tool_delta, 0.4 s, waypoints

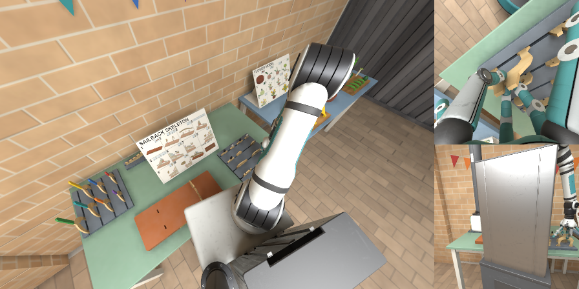R 296 807 481, 0 100 0, -63 0 77, 6, tips 0 -12 147, 112 -36 129, 6 8 149, -7 9 147, -112 -36 129. Base. Camera 913, 0 83 56, 100 0 0

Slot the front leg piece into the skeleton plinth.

R500500496500500501510t500529479i492502507m484480479r517478481l508503507
